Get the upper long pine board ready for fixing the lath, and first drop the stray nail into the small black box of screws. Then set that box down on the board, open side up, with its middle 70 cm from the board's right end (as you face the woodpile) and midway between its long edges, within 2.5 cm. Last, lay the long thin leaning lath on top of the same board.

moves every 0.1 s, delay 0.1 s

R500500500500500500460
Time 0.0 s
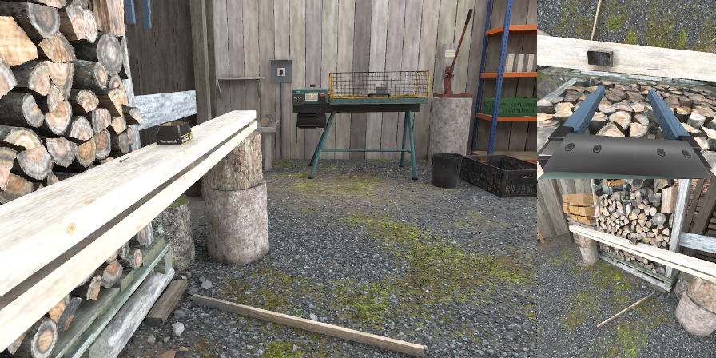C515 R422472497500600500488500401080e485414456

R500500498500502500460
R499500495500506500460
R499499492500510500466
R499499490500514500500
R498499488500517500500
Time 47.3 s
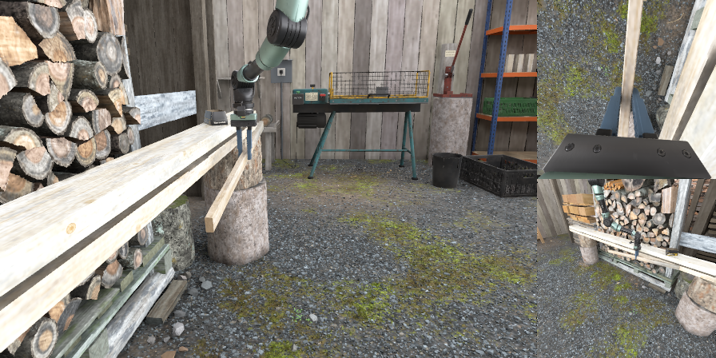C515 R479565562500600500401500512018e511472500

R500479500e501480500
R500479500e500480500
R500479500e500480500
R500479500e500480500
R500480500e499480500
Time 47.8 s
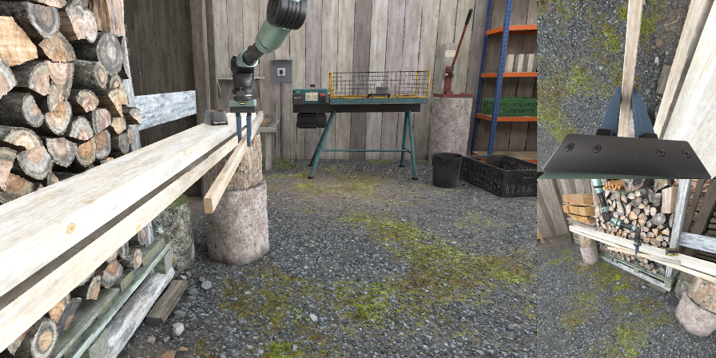C515 R479555562500600500401500512018e511463500

R500483500e498480500
R500488500e495480501
R500494500
hold
hold
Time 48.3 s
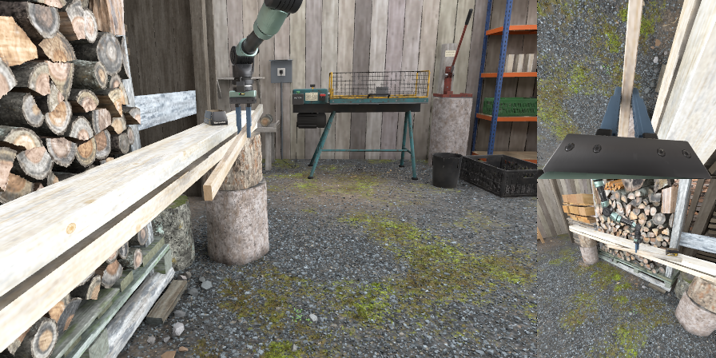C515 R479550562500600500401500512018e509454501

hold
hold
R498495491499500500500
R496490482
R493486474498500500500
R491482467497499501500
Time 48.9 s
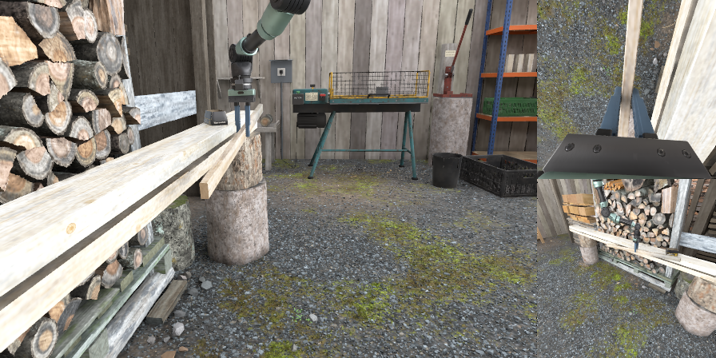C515 R478547557500600499401500513018e520456500

R489479459496499501500
R489478453495499500500
R489477450495499500500
R488477450495500500500
R486478451496500500500
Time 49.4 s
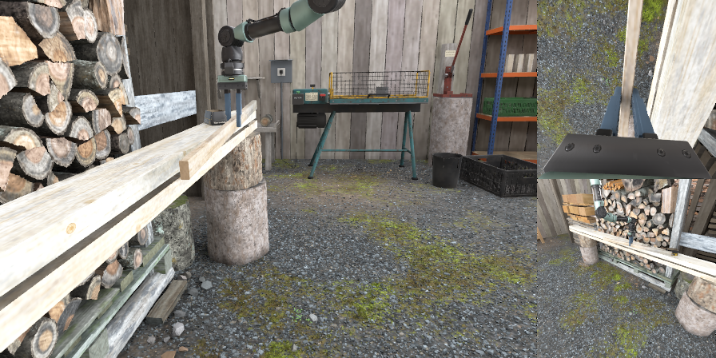C515 R472537536499600494401500512018e537454506

R482479453496500501500
R475483455496499501500
R468487459497499500500
R462493464498500500500
R458498469498500500500
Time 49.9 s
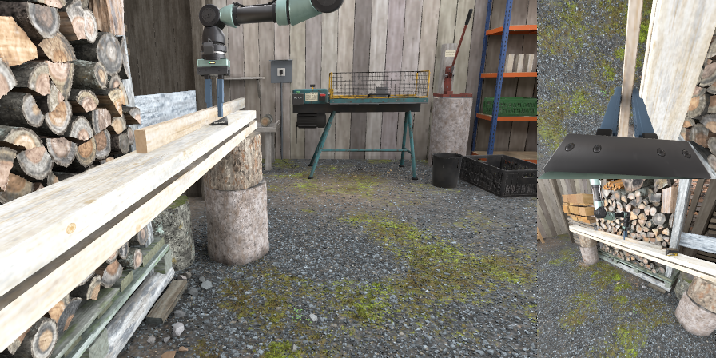C515 R459527510499599488401500512018e531456501

R455500473
R454502475
R457508479
R463514484
R475519492
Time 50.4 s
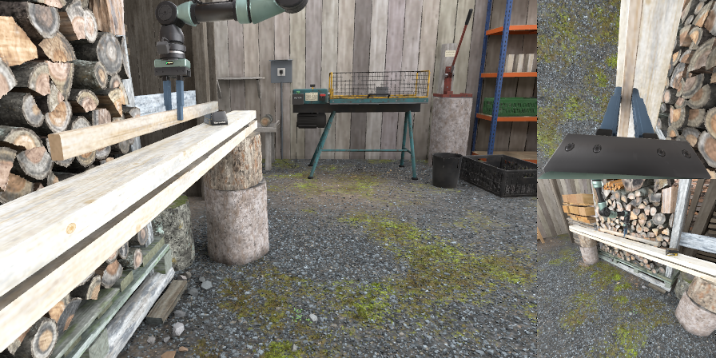C515 R435530496499599487401501512018e506453491

R486521498
R494518501
R497513501
R499511501
R500510500
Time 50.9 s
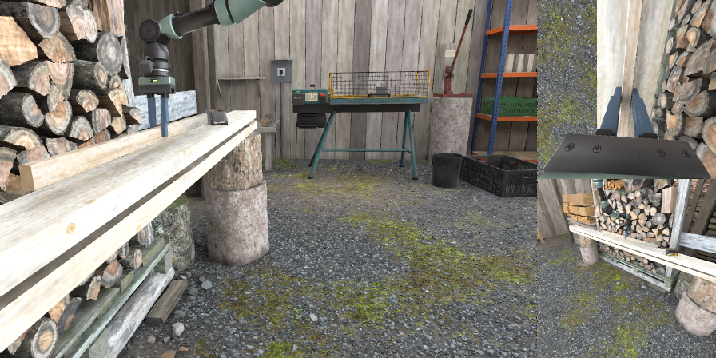C515 R429539495499599487401501512018e499451490

R500509500
R500508500
R500505500
hold
hold
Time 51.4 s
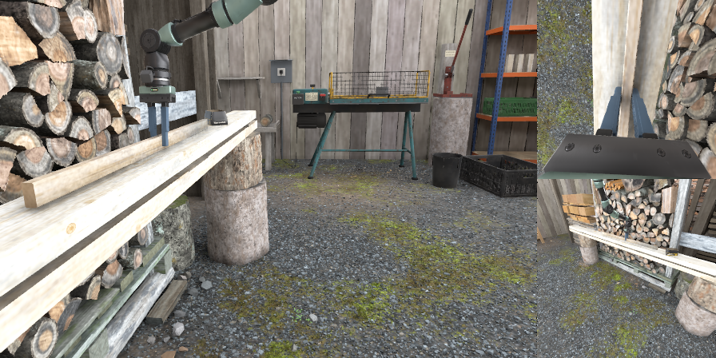C515 R429544495499599487401500512018e497450490

hold
R500502500
R500504500
R500503500
hold
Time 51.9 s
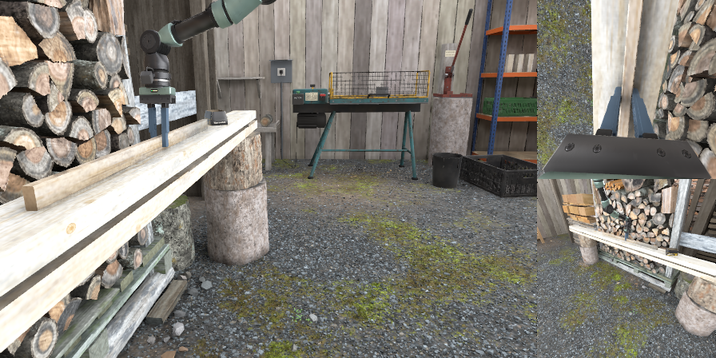C515 R429545495499599487401500512018e497450490

hold
R499500500
hold
hold
hold
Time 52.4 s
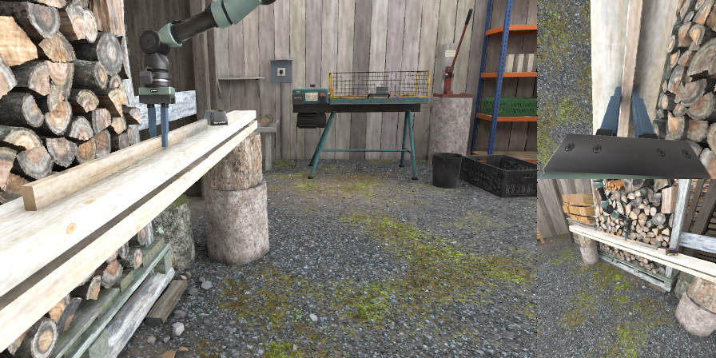C515 R428545495499599487401500512018e496450490

R500499500
hold
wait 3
R500500500500500500532
hold
hold
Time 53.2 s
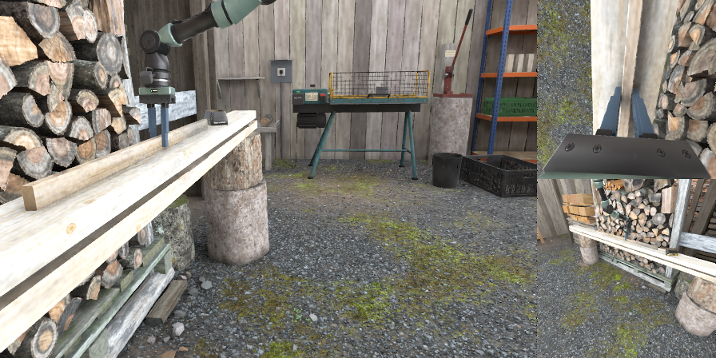C515 R428545495499599487401500512024e496450490

hold
hold
hold
R500496500
R501490500
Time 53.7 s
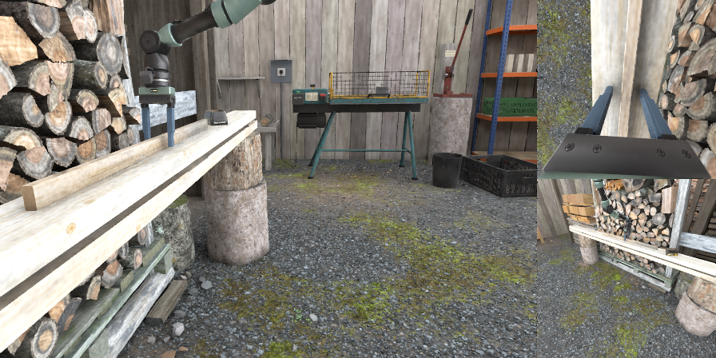C515 R428544495499599487401500512050e497450490

R502480500
R502470500
R508464499502500500500
R518463498504500500500
R525468498506500499500
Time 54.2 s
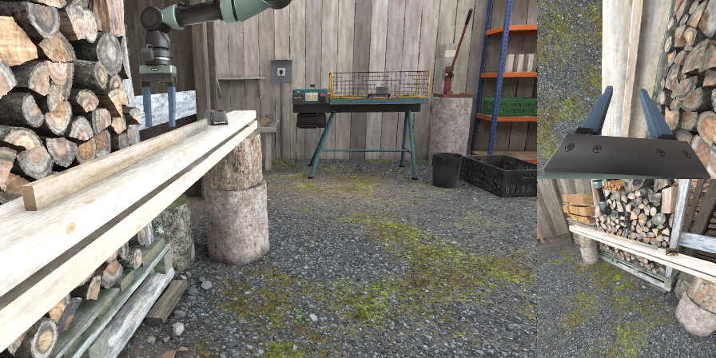C515 R433528495498600490401499512050e508454491

R527475499507500498500
R524482499506500499500
R518487499504500499500
R511493500503500499500
R504497500
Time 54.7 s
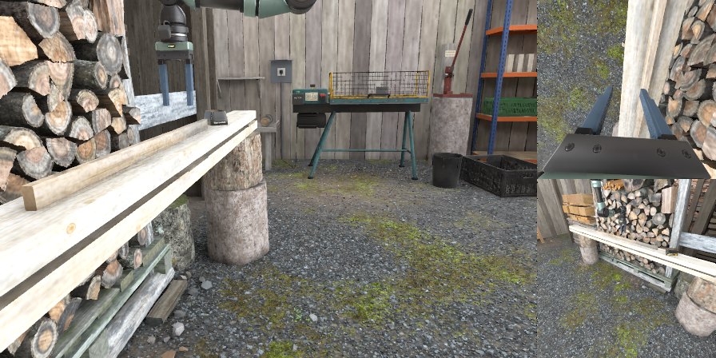C515 R443518494499600500401499512050e518456495

hold
hold
hold
hold
hold
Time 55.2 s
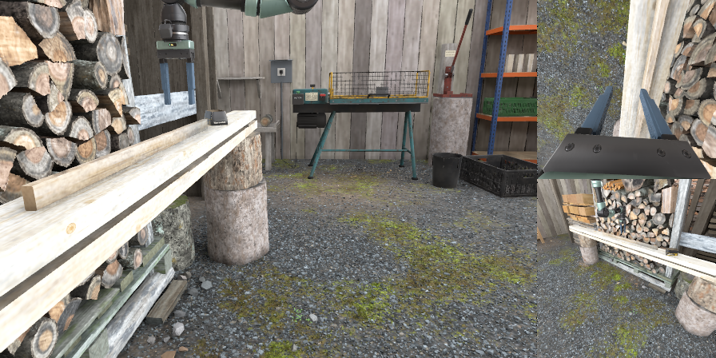C515 R444518494500600501401500512050e519456495

hold
hold
hold
hold
hold
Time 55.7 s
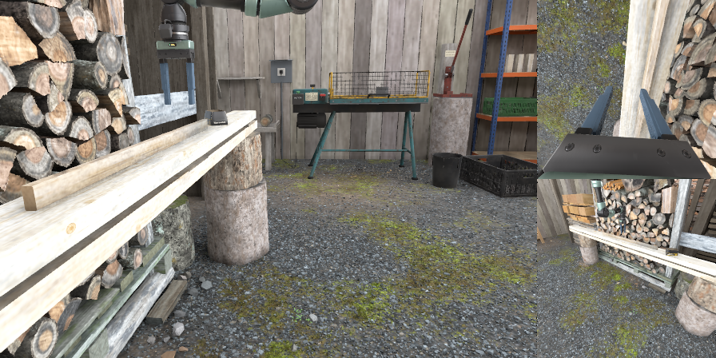C515 R444518494500600500401500512050e519456495

done
